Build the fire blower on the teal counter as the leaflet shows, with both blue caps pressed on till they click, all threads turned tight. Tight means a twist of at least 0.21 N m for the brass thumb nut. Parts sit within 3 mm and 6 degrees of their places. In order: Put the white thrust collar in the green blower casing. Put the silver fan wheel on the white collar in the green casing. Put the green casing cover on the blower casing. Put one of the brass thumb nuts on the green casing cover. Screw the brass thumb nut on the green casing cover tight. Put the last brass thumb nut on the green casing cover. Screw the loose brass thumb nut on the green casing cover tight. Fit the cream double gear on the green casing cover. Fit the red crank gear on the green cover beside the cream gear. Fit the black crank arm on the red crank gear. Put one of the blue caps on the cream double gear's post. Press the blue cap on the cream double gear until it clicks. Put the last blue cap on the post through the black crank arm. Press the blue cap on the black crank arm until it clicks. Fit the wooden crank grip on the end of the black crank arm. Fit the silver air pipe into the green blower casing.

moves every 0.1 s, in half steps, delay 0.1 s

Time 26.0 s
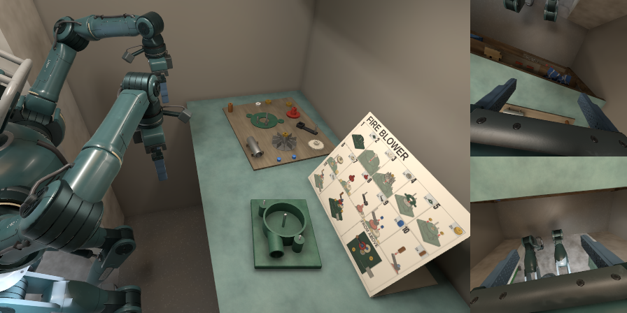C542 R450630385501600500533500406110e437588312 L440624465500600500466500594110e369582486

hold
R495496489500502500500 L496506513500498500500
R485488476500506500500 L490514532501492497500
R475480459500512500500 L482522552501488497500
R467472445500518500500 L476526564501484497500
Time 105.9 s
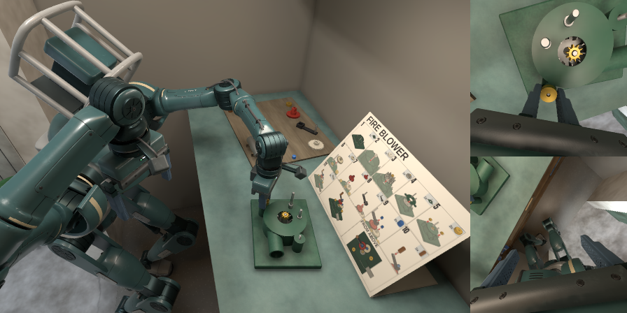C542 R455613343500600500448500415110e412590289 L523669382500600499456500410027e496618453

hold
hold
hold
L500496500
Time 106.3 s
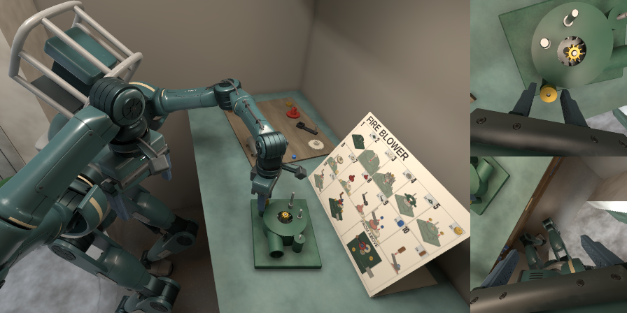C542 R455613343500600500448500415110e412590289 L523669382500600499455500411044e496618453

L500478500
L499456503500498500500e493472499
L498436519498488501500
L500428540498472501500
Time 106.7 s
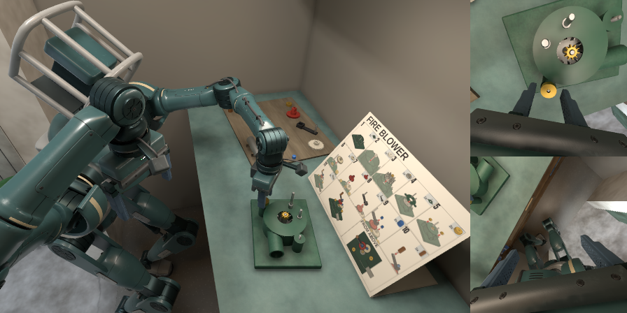C542 R455613343500600500448500415110e412590289 L523664383500600499456500410044e495615452

L502434573499452503500
L501448598499434503500e493470591
L500454610497426504500e486472604
L501454612497424504500e479478603
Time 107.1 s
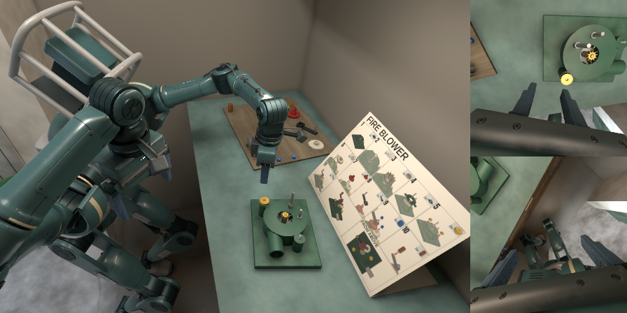C542 R455613343500600500448500415110e412590289 L523650397500600498487498401044e494609466

L501456612498422505500e473482597
L501456612498422505500e467484593
L501456612498424505500e463488586
L501454612499424503500e461490581
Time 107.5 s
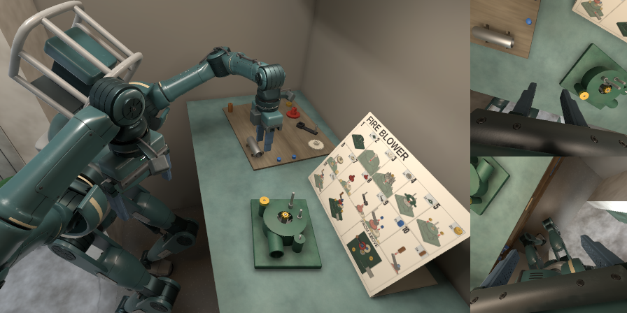C542 R455613343500600500448500415110e412590289 L523641420499600495542496410044e488604487

L503456611499424503500e457490574
L503456611497424504500
L501456612498424505500
L501454612498424505500e456494554
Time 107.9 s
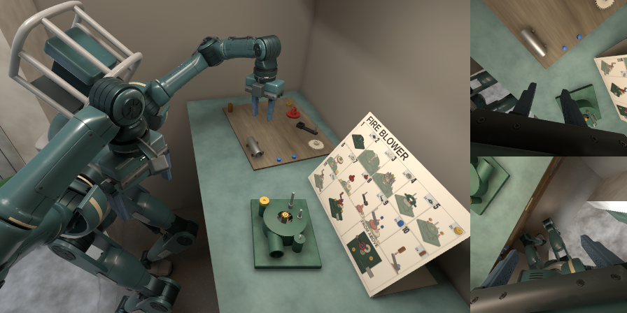C542 R455613343500600500448500415110e412590289 L523631444500600492584495446044e479603503

L502456609499424503500e449484546
L502456605499426503500e448478538
L503460593499434503500e456478527
L503468580499446503500e465482520
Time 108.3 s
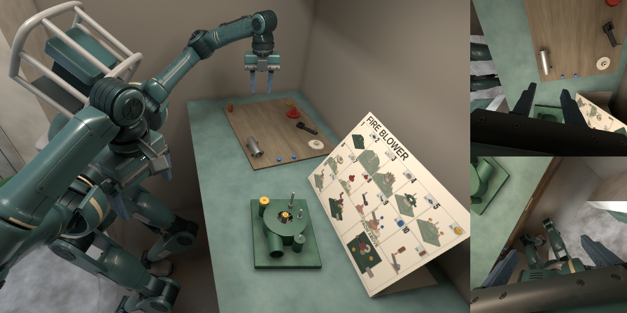C542 R455613343500600500447500415110e412590289 L523622468502600491600498499044e469600514

L501478560499460503500e473486514
L500484540500472500500e483490506
L501490520500486500500
hold
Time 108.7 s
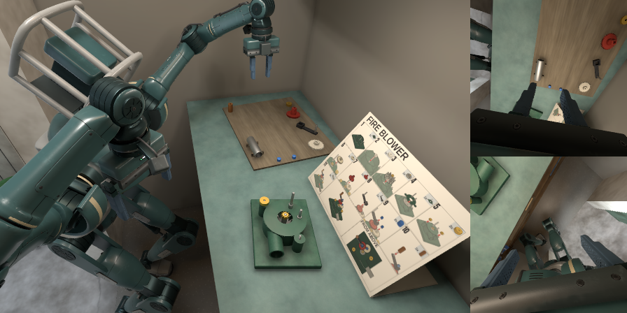C542 R455613343500600500448500415110e412590289 L523617481504599491595499531044e463597517

hold
hold
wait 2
L499502498
hold
